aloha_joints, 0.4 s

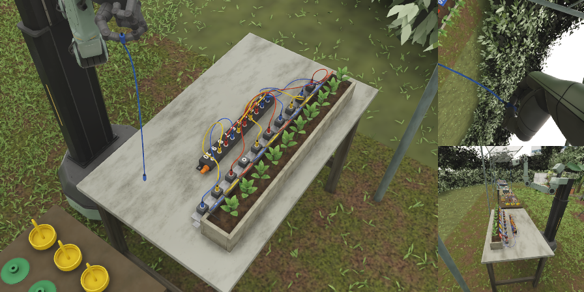R joints 34 96 78 25 -98 -82, 712 -339 1590, 65 -69 -31, 73 68 0, 0, tips 23 42 129, 25 67 130, 8 54 76, -13 51 67. Torso joints 552. Base. Camera 1405 -924 2270, -37 52 -77, 81 58 0
[0.594, 1.670, 1.354, 0.436, -1.713, -1.430, 0.00, 0.023, 0.042, 0.129, 0.025, 0.067, 0.130, 0.008, 0.054, 0.076, -0.013, 0.051, 0.067, 0.552, 0.000, 0.000, 0.000]

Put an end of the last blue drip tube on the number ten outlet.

[0.621, 1.654, 1.441, 0.482, -1.765, -1.414, 0.00, 0.025, 0.052, 0.124, 0.027, 0.058, 0.125, 0.008, 0.054, 0.076, -0.013, 0.050, 0.068, 0.552, 0.000, 0.000, 0.000]
